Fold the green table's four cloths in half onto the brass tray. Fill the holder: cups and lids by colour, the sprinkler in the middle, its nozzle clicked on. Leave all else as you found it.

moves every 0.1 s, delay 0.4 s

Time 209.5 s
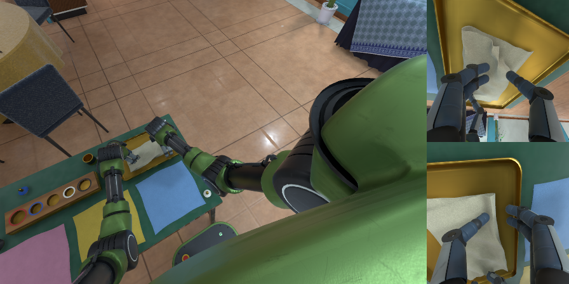C561 R440721361511598483551480417028t500477646i512522647m488522646e508646300 L400716352516595527426494566028t500523646i512478647m488478647e435651246 E468560

hold
L501500497499500501500
L501500494497501502500
L502500490495501503500
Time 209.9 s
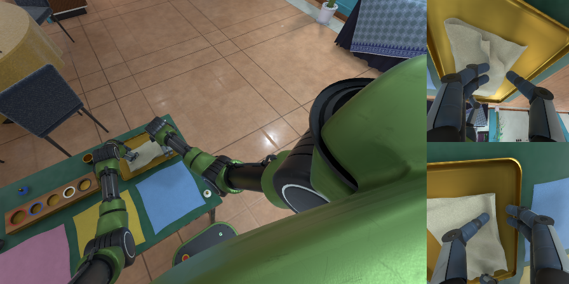C561 R440721361511598483551480417028t500477646i512522647m488522646e507646300 L398715355520593532426493567028t500523646i512478647m488478647e433650247 E468560

L502499487492501504500
L502499485490501505500
Rt500497500 L503500486488501506500
L504502488486502508500
L504503491485502509500
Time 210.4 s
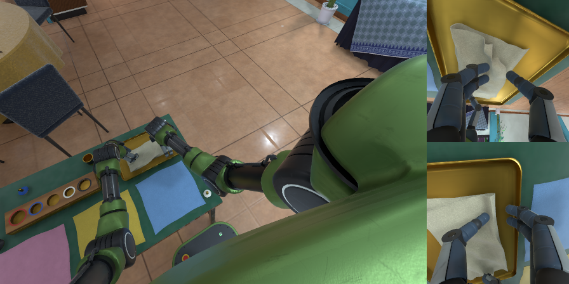C561 R440721361511598483551480417028t500477646i512522647m488522646e508646300 L398715353518594528427494568028t500523646i512478647m488478647e433650247 E468560

L504507494485501510500
L505510496486500509500
R501501499 L506511496490500507500
Rt500498501 L506510495
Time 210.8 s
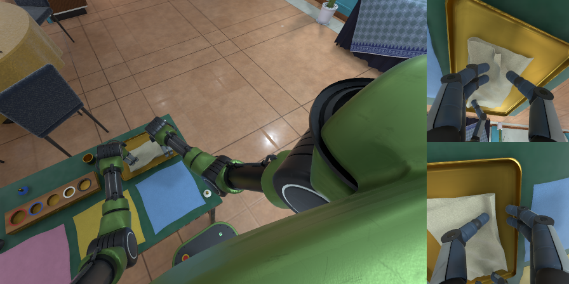C561 R440721361511598483551480417028t500476645i512522647m488522646e507646300 L399716349513598517428498569028t500523646i512478647m488478647e435650247 E468560

L505507495
L504505496
hold
hold
